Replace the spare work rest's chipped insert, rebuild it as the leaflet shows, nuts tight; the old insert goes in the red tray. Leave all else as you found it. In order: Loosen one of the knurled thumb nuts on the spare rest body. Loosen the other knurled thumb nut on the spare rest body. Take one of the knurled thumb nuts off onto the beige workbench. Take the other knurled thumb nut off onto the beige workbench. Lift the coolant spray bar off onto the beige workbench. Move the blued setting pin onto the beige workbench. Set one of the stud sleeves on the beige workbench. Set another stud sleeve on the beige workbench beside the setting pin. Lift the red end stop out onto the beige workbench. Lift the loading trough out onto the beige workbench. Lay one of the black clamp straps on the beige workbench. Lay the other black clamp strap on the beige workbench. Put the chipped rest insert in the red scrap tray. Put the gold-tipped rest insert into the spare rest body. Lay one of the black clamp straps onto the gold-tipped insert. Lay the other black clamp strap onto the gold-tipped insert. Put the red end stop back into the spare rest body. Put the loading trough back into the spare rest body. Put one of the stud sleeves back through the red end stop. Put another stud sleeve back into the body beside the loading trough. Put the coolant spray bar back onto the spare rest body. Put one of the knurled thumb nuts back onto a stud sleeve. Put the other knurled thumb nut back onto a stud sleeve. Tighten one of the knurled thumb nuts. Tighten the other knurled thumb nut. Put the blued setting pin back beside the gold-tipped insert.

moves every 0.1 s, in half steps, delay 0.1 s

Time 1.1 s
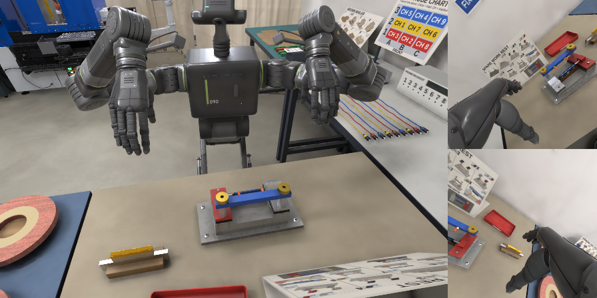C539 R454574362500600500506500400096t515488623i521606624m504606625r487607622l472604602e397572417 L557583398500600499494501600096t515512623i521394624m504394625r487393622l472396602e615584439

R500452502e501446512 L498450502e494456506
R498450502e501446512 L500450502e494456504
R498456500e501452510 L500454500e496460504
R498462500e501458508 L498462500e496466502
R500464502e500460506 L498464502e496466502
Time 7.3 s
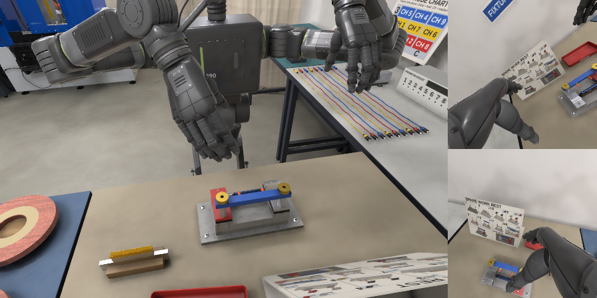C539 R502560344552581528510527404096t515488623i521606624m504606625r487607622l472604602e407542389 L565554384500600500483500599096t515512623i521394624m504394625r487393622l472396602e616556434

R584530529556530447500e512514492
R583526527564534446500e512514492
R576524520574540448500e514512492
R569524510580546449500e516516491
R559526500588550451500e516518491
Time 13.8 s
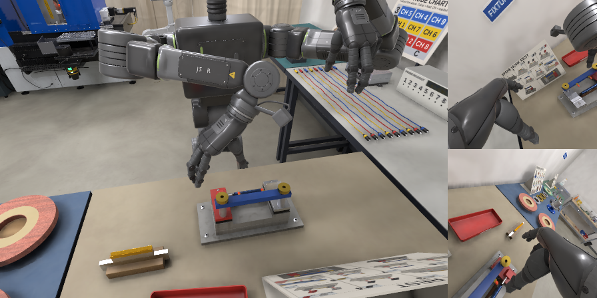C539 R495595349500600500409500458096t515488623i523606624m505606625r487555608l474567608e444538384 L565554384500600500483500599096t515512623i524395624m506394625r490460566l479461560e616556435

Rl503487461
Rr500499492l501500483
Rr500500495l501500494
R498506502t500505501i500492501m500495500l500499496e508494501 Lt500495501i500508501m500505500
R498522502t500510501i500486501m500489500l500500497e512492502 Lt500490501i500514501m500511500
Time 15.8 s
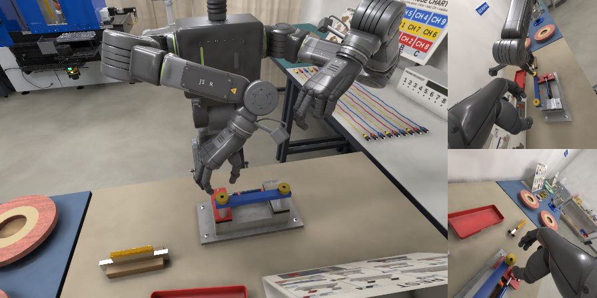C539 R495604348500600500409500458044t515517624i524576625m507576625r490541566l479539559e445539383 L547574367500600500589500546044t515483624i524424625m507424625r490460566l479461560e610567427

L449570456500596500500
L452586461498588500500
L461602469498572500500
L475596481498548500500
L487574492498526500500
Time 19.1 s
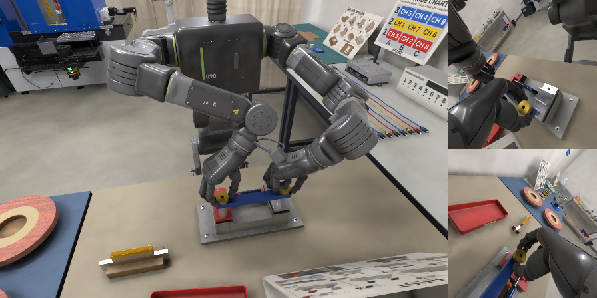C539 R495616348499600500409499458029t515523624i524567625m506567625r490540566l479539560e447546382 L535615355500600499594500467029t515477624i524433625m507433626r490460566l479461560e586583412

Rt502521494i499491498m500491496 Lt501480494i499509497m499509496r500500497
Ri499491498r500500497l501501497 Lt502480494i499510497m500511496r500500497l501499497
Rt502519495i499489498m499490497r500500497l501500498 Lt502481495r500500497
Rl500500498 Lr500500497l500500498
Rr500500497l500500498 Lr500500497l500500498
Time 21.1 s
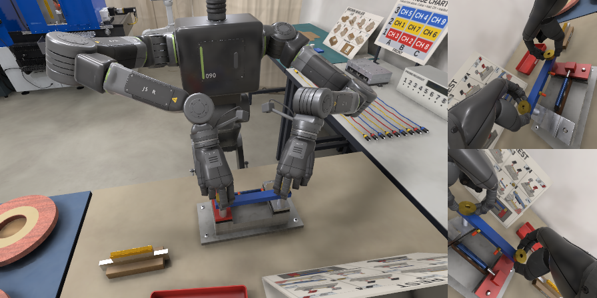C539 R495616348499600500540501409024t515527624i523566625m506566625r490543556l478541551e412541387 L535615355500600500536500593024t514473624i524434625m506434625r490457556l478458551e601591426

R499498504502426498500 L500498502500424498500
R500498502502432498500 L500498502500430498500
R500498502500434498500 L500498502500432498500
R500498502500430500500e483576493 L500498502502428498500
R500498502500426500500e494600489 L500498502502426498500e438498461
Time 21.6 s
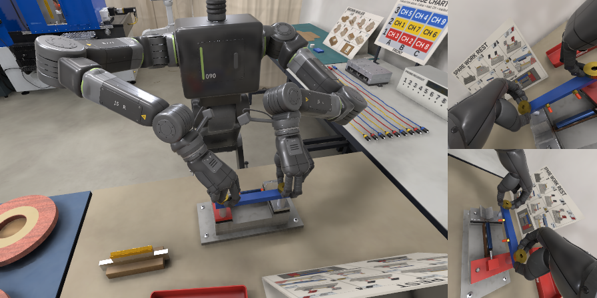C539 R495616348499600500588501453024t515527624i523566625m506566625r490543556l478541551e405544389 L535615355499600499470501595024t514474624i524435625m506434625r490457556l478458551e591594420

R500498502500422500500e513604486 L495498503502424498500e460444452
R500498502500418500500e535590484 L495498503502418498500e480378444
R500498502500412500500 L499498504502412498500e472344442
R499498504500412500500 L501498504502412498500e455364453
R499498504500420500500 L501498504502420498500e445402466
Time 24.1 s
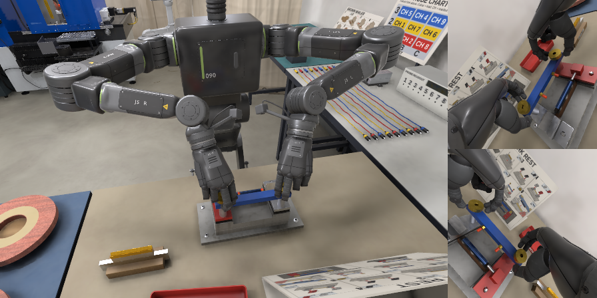C539 R495615348500600500537500407037t515521624i524573625m506573625r490540566l479540559e408557386 L535615355501600500539499592037t514479624i523427625m506427625r490460565l478461560e606552424

R498500502500576502500 L498498500500574502500
R498498502500576502500 L498496500500576502500e496542489
R500500502500576502500e571504488 L498498502500576500500e487568483
R500498502500584502500 L498498502500584500500e474580475
R500496502502596500500e591484492 L500498502500596500500
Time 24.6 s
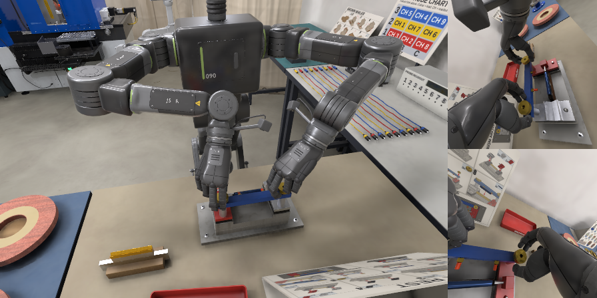C539 R495616348500600500472500404037t515521624i524573625m506573625r490540566l479540559e424557382 L535615355500600500587500549037t515479624i523427625m506427625r490460566l478461560e607560424

R499500504502600500500e592462498 L499500504500602502500
R498498502500588502500e583460502 L498496502498590502500
R497498504500566502500t500505500i500495500m500495500e562472505 L497500504500566500500t500497500i500504500m500504500
R497494504500542500500 L496494501498542498500t500496500m500505500
R498496502500522500500t502506500i500495500m500495500 L497498504500522498500i500504500m500505500
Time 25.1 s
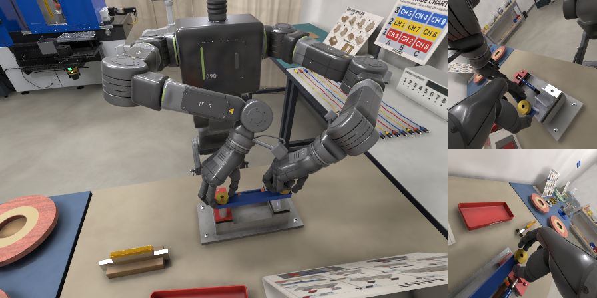C539 R495616348499600500414499449036t513520624i524572625m506572625r490540566l479540559e443551381 L535615355499600500597501476036t515479624i523428625m506428625r490460566l478461560e594568413

Rt503506500i500495500m500495500 Lt500497500i500504500m500505500
R500498502500502500500t501502500 Lt500502500i500504500
Rt501507498i499497499m500497498 Lt500499500i501500500m500501500
Rt502515496i499494498m500494497r500500497l500500498 Lt500491498i500502499m500503498r500500498l501500498
Rt503522493i498491497m499491496 Lt501484496i499505498m500507497r500500497
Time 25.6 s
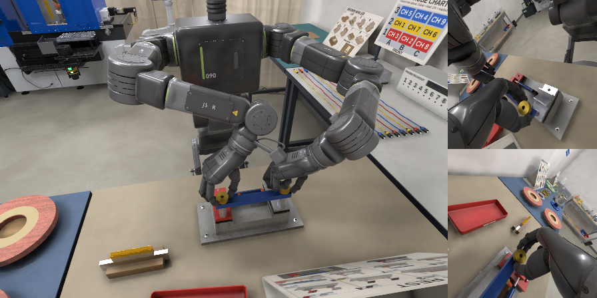C539 R495615348499600500409499458027t514525625i524567626m506567626r490540566l479540559e445551381 L535615355500600500594500467029t515477624i524433625m506434626r490460566l478461560e591568412

Rr500500497l501500497 Lt501482495i499507498m500509496l501500497
Ri498489497m499489496r500500497 Li499507498r500500497
R498496502l501501498 Lt501488498i499506499m500508498r500500497l501500497
Rr500500497l500500498 Lr500500497
Lm500507498r500500497l500499498
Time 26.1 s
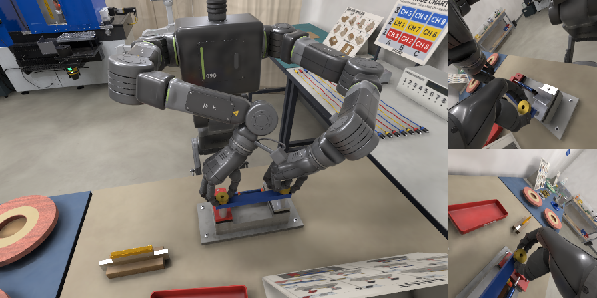C539 R495616348499600500409499458024t514527624i524567625m505566625r490540561l479540556e445551381 L535615355500600500594500467025t515474624i523434625m506434625r490460562l479461556e591568412

Rr500501497l500500498 Lt501487497r500499497l500500498
hold
Rr500501498l500501498 Li500505499r500499498l500499498
R500496502500498500500 L498498502498498500500
R500496502500492500500 L498496502498492500500
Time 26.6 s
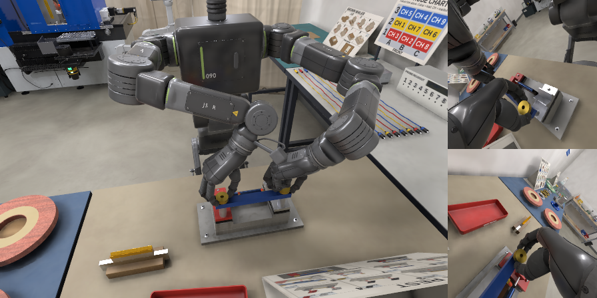C539 R495616348499600500409499458024t514527624i524566625m505566625r490541558l478541552e445551381 L535615355500600500594500467025t515474624i524434625m506434625r490459558l479460552e591568412

R500494502500478498500t502520494r500501499l500501499 L500496502500478500500r500499499l500499499
R500494502500460498500 L500498502500460500500
R500496502500434500500e455476502 L500498502500434500500
R500496502500408500500r499501499 L500498502500408500500r499499499l500499499
R500496502500400500500 L500498502500400500500e562472552
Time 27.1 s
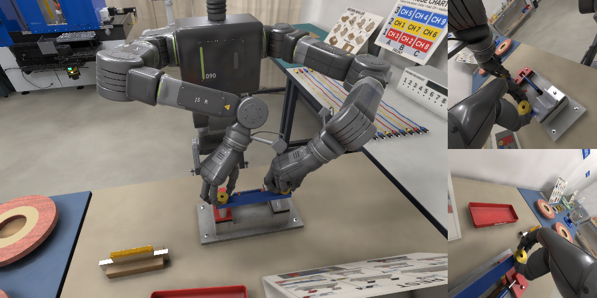C539 R495616348499600500430500429024t514527624i523567625m505566625r490542556l478542551e440548381 L535615355500600500600500502025t515474624i524434625m506434625r490458557l478459551e598568416

R500496502500406498500e417484510 L500498502500404500500t501485496i499506498m499508497
R500496502500414498500 L500498502500412500500t502483495i499507498m499509496
R500496502500416498500 L500498502500416500500t502481494i498508497m499510496
R500496502500420500500 L500498502500420500500m500510496
R500496502500420500500e436502517 L500498502500420500500e501504496
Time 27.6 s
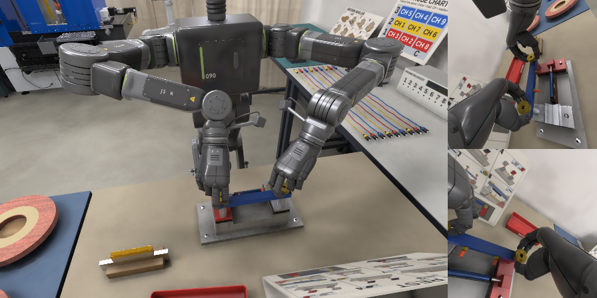C539 R495616348499600500502500400024t514527624i523566625m505566625r489542556l478542551e421545384 L535615355500600500569500572024t515474624i524435625m506434625r490457556l478458551e608559425

R500496502500416500500 L500498502500416500500
R500496502502414498500e450494520 L500498502498412500500
R499496504502414498500 L500498502498412500500
R501496504500420498500 L500498502500418500500
R501498504500426498500t500520494m501491497r500501500 L502498502500424500500
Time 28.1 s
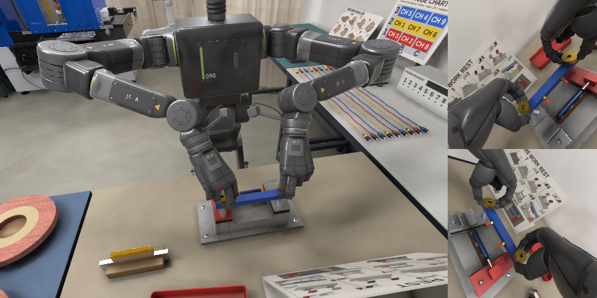C539 R495615348499600501568501427024t514527624i523567625m505566625r489542556l478542551e407545388 L535615355500600499503501600025t515473624i523434624m506434625r490457556l478458551e605559422

R502496502500430500500 L502498502500430498500
R502496502500428500500e495552495 L502498502500428498500t502484496i499507499m500509497e446498460
R502496502500426500500e502574490 L502498502502426500500t502488497i500505499m500507498
R501496504500422498500e514582488 L500498502500424500500
R501496504500408500500e542584481 L499500504500410500500e424494460
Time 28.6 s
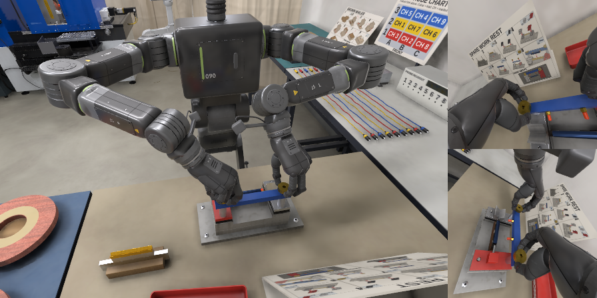C539 R495615348499600500598501481024t513527624i524566625m506566625r490543556l478542551e404555388 L535615355500600500442500582025t515474624i524434625m506434625r490457556l478458551e593560412

R499498504500394500500 L499500504502396500500t501486496i499506498m499508497
R499498504500400500500 L499498504502400498500t502485496i498507498m499509497e413442466
R501496504500420500500t502517496i499491498m500491497 L499498504500420498500t502486496i499506498m500508497e423428476
R501496504500446500500t500507498i500496499m500497499 L501496504498448500500t501494499i500503500m500503499e448446487
R501496504500468500500t500499500i500501500m500501500 L499498504500470502500t500501500i501500500m501500500
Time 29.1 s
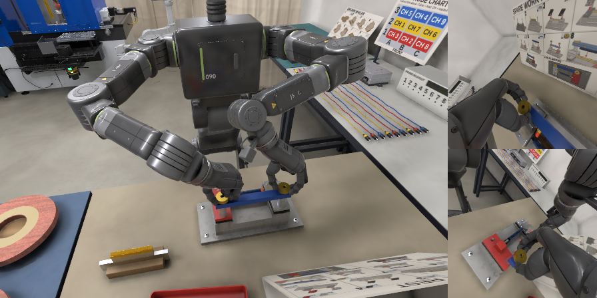C539 R495615348500600501584500555025t513526624i524566625m506566625r490543556l478542551e418568383 L535615355501600499402501518025t515473624i524434625m506434625r490457556l478458551e574552404

R499498504500490502500 Lt500502500i500499500m500499500
R499498504500504502500t500499500i499502500m500502500 L499498504502504500500t500502500i500498500m500499500
R500498502498522502500t500499500i500503500m500503500 L500498502500522500500t500502500i500498500m500498500
R500498502498538500500t500497500i500505500m500505500 L502498502500540500500t500503500i500497500m500497500
R500498502498566500500t501496500r500500503l500500503 L502498502500566500500i500497500m500496500
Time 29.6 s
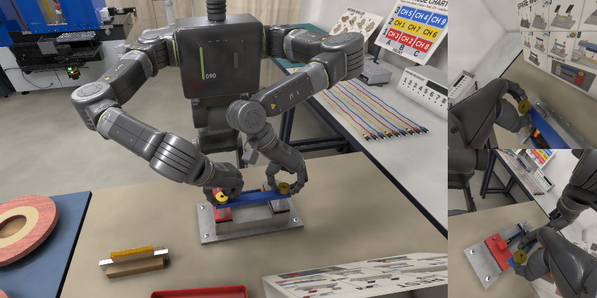C539 R495615348499600500584500554031t513523624i523569625m506569625r490543556l478542551e421568383 L535615355500600500402500520031t515476624i525431625m506431626r490457556l478458551e572550403

R500498502500592500500t502497500i500503500m500503500r500498506l501498505e425484523 L502498502500592500500r500501501l500501501e562476529
R500496502500600500500t502499500r500499504l500499503e431464522 L502498502500600500500t500501500i499498500r501503503l501503503
R502496502498594500500r500498505l501498504 L501496504500592500500r500502506l501502505
R504496503498584500500 L502496502500584502500t500501501r500501504l501501503
R502500502500580498500r500498504l501499503 L502500500500578502500r500500503l500499504
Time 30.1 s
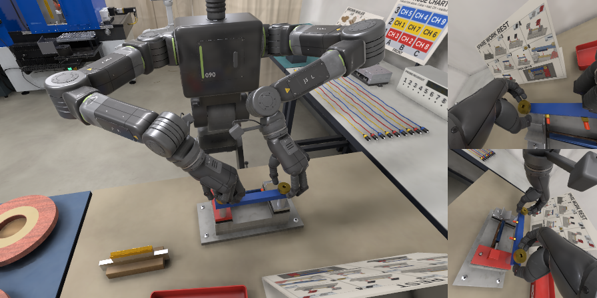C539 R495615348499600500598501482038t515520624i524573625m506573625r490541563l478540557e405562388 L535615355501600500442500581036t515478624i524427625m506427626r490460560l478460555e586545410

R502498502500578500500r500500502e497448504 L502498500500578502500r500500502l500500503
R501498504500576500500r500500502l500500502 L502498502500576502500r500500502l500500503e554504540
R501496504500580500500l500500501 L502498502500580502500r500500502
R500496502498588500500 L502496502500586502500r500500502e542494538
R500496500498590500500 L502498502500586502500r500500502l501500501
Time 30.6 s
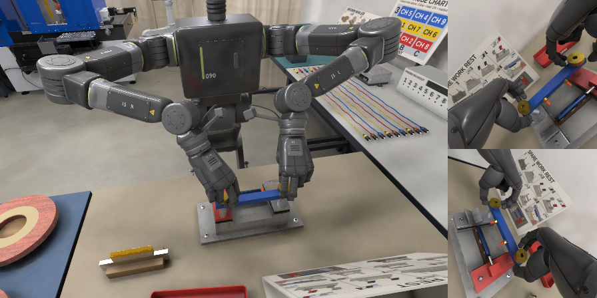C539 R495615349499600501565501424038t515521624i524573625m506573625r490540566l478539560e404553388 L535615355501600501508499600037t515479625i524427625m506427626r490460564l478460558e600546420

R502496500498584500500 L502496500500582502500r500500502e522498522
R502498500500576500500 L500498500500574502500l500501501
R500498502500570502500e558496482 L500496500500568502500
R500498502500572502500 L498498500500570502500e510550500
R500498502500574502500 L498496500500574502500e504578491
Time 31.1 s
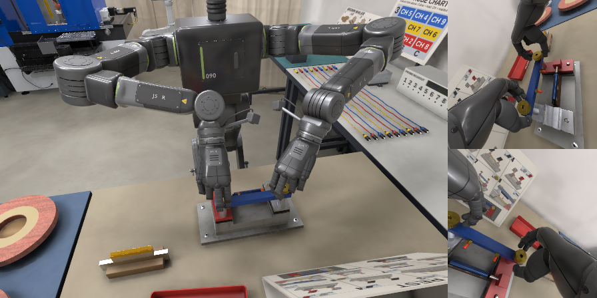C539 R495615348500600500502500400038t515521624i524573625m506573625r490540566l478539560e415552384 L535615355501600500568499573037t515479625i524427625m506427626r490460566l478461560e606547425

R500498502500576500500 L500498502500578502500e496594487
R500500502500586500500e575508487 L502498502498588500500l501500500e476586473
R499500504502600500500e591500492 L499500504498600500500
R499496504502598502500e588488497 L496494501500598500500
R497500504502584502500e577488501 L496500501500584500500
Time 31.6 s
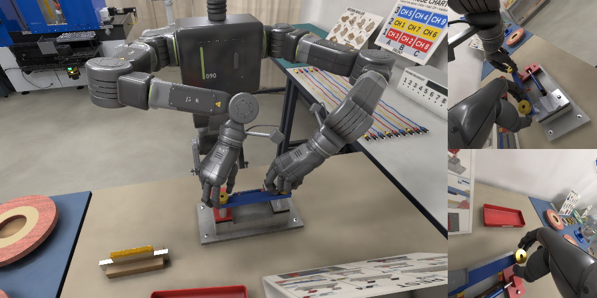C539 R495615348500600500433500426038t515521624i524573625m506573625r490540566l478539560e434552381 L535615355500600500600500506037t515479625i524427625m506427626r490460566l479461560e602565420

R498498502500562502500t500505500i500495500m500495500e556488504 L496496501498562500500t500494500i500504501m500506500
R497496504500536500500 L497498504498538500500
R497496504500514500500i500495500m500495500 Lt500494500i500505500m500506500
R497496504500500500500t500504500i500495500m500495500 L497496504500502498500t500498499i500502499m500501499
R500498502500484500500t500504500 L498498502500484498500t501490497i499505498m500504498r500500499l500500499
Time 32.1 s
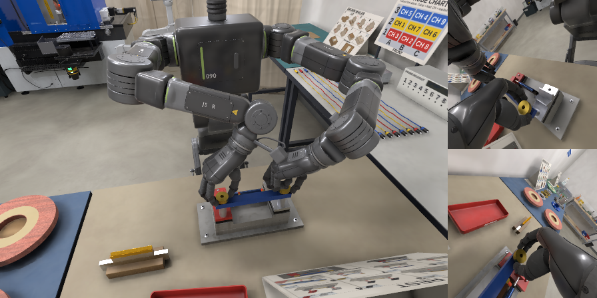C539 R495615348499600500410500457028t515525624i524568626m506568626r490540566l478539560e445551381 L535615355499600500595500468029t515476625i524432626m506433626r490460566l479461560e592567412

R500498502500468500500t500503499i500498499m500498499 L498498502500466498500t502482495i499507498m500507497r500500497l500500497
R500498502500442500500t501511497i499494498m500495497r500500498l501500498e461482501 L500496502500442500500t502477494i499509498m500509497l501500497
R500498502500414498500t502519494i499491497m500491496r500500497 L500496502500414500500t502479494i499509498r500500497
R498496502500400498500t502520494i499489497m499490496l501500497e422476506 L498496502500400500500t502485496i499506499m499506498r500500497l501499497e560474551
R498496502500404498500m499489496r500500497 L498496502498404500500t502485496i499507498m499507498
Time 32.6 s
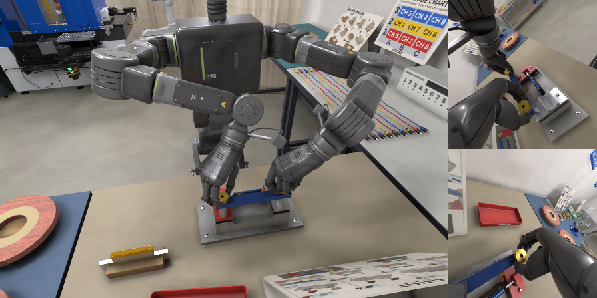C539 R495615348499600501440500420025t515527624i524567625m506567625r490540564l479539558e437548381 L535615355501600500599499516025t514473624i524433625m507433625r490460563l479461557e600566418

R498496502500412500500i498489497r500500497l501500497 L498498502498412500500t503483495i499508498m499508497r500500497l500500498e531454530
R500496502500418500500r500500497 L498498502500416502500t503481494i499509497m500509496r500500497l500500498
R500496502500422498500r500500497l500500498 L498498502500420502500t503479494m500509497l500500498
R500496502500422498500t501520494m500491497r500501497l500500498e432500518 L497498504500422500500i498509498r500499498l500499498e502490498
R500496502500420498500 L499498504500420498500i498509498
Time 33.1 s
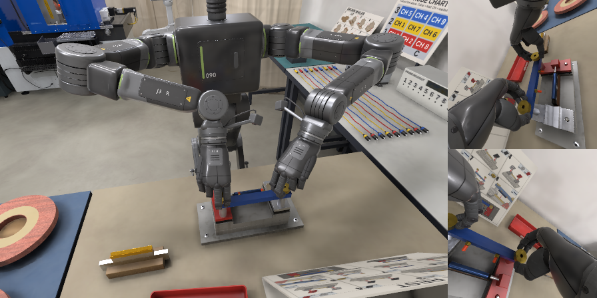C539 R495615348499600500511501401024t515527624i523566625m505566625r490540560l479539554e418546384 L535615355500600500562500578025t514473624i524434625m506434625r490460558l479460553e608556426

R500498502500416498500r500501498l500501498e448498519 L500498502500414500500
R500498502500412498500 L500498500500410500500t504480494r499499499l500499499
R500498502500416500500e465500514 L500498500500414500500
R500498502500424500500r500501499l500501499 L500498502500422498500
R500498502500428500500 L500498502500428498500r500498499
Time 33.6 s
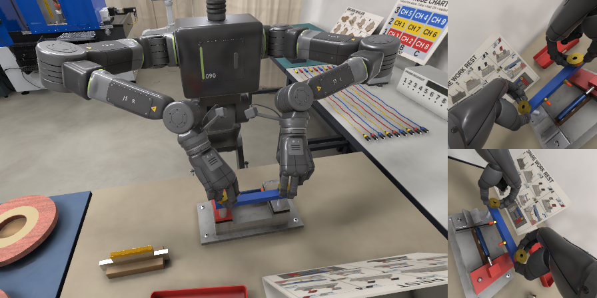C539 R495615348499600500574501432024t515527624i523566625m505566625r490541557l479540552e406545389 L535615355499600499495501600025t514473624i524434625m506433625r490459557l478459551e603556421

R500498502500428498500 L500498502502428498500
R500498502500426498500t501520494r499501499l500501499e497572491 L500498502502426498500
R502498502500424500500e508584489 L500498502502422498500
R502498502500416500500e529590485 L502498502502414500500e432502458
R500498502500400500500 L502500502502400500500e418482459
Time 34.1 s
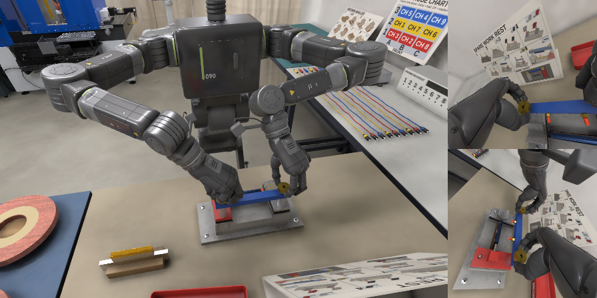C539 R495615348499600500599501490024t515527624i523566625m505566625r490542556l478542551e404558388 L535615355500600499436500577025t514473624i524434625m506433625r490457556l478459551e591557411

R500498502502396500500 L502500502502398498500e409462462
R502498502500410500500 L499498504502410498500e420462472
R501498504500434500500t500511497i499494498m500495498 L501498504502434498500t503489497i499506498m500505498e444472484
R501498504500460500500t500501500i500499500m500499500 L501498504502460500500t500499500i500501500m500501500
R501498504500478502500t500499500i500501500m500501500 L501498504502478500500t500501500i500499500m500499500
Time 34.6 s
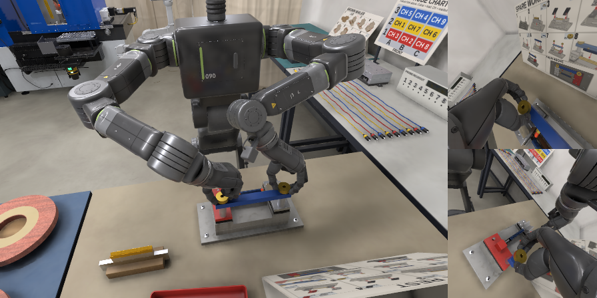C539 R495615348501600500581499558025t515526624i523566625m505566625r489542556l478542551e420567383 L535615355500600499401500515025t514474624i524434625m506433625r490457556l478459551e573550404

Rt500499500i500502500m500502500 Lt500501500i500498500m500498500
Rt500499500i500502500m500502500 Lt501501500i500498500m500498500
Rt499498500i500503500m500503500 L499498504t501502500i500497500m500497500
Rt499496500i500504500m500505500r500498502l500499501 Lt501505500i500495500m500496500r500502502l500501502
Rr500498506l501498505 Lt501504500i500496500r500501504l500502505
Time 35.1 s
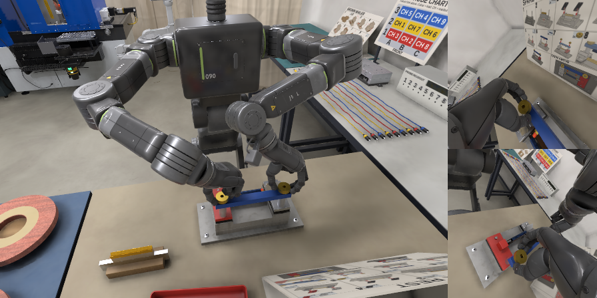C539 R495615348500600500578500563031t515523624i523570625m505569625r489542556l478542551e423567382 L535615355500600500400500509032t514476624i524430625m506430625r490457556l478459551e571551403

Rt500498500i500502500m501503500l501499504 Li500498500r500503505l500501504
Rl500500504 L502498502r500501506
R502498502r500500502l500499504 L504498503l501500502
Rr500500502l501499504 Lr500499503
Rl501499503 Lr500500502l500500502
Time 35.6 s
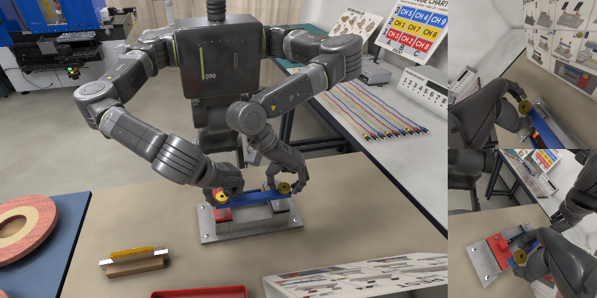C539 R495615348500600500578500563037t515521624i523572625m506573625r490540562l478539557e423567382 L535615355500600500400500509038t515480624i524427625m506427625r490460564l478460556e571551403

Rr500500502 Lr500500502l500500502
Rr500500502
hold
R502498502500504500500r500500501 L500498502500504500500l500500501
R502498502500510500500 L500498502500508500500
R500498502500524500500 L502498502500524500500
R499498504500540500500 L502498502500542500500l501501500
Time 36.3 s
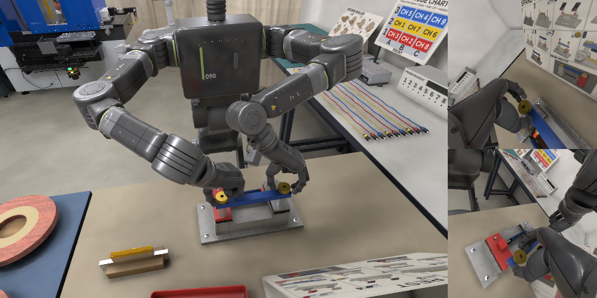C539 R495615348499600500580500560037t515520624i523572625m506573625r490540565l479539559e422567382 L535615355500600500401500512038t515480624i524427625m506427625r490460566l478460559e571550403

R499498504500570500500 L501498504500570500500e545476520
R499498504498594502500 L501498504500592500500
R502496502498598500500e431472524 L501498504500598500500
R503494505498590498500 L501498504500590502500
R504496503498584498500 L502498502500582502500
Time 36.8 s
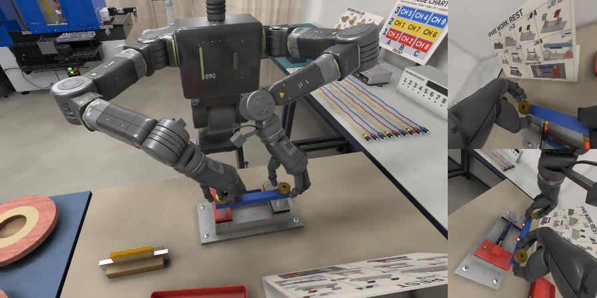C539 R495615348499600500600501503037t515520624i523573625m506573625r490540566l479539559e407564387 L535615355501600500427500568038t515480624i524427625m506427625r490460566l479461559e584546409

R502500502500580500500 L502500500500580502500
R502498502500578500500e497450504 L502498500498576502500e556498540
R500498502500578500500 L502498502498576502500
R501496504500582500500 L501498504500580500500
R502496502498586500500 L500496502502586500500e540496536
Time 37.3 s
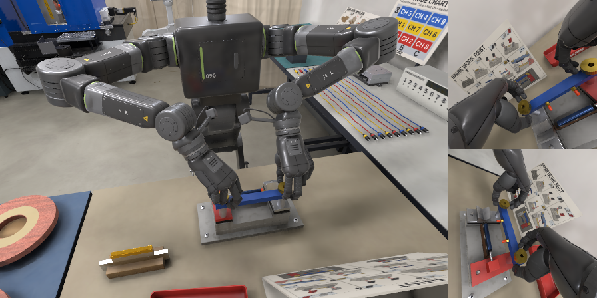C539 R495616348499600500578501438037t515520624i523573625m506573625r490540566l479539559e403554389 L535615355500600500488500599038t515480624i524427625m506427625r490460566l479461559e599545418

R502496500498588500500 L502498500502588502500
R500496498498582500500e552492481 L502498500500580502500e522498522
R500498500500576500500 L502500500500572502500
R500498502500572502500 L500496500500570502500
R499498504500572502500e566498483 L498496500500572502500e511556498
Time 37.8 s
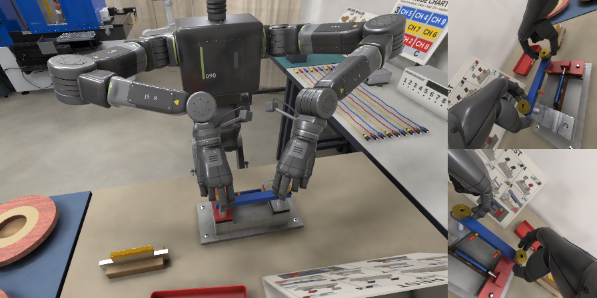C539 R495615348500600500519500402037t515520624i523573625m506573625r490540566l479539559e413552385 L535615355501600500556499583038t515480624i524427625m506427625r490460566l479461559e606545425

R499498504500574502500 L498498502500574502500e506584491
R500500502500576500500 L500498502500576502500e493592484
R500500502502588500500 L500498502498588500500e471586470
R500500502502600500500e593504492 L500498502498602500500
R499498504500598502500e588496497 L495498503500600500500
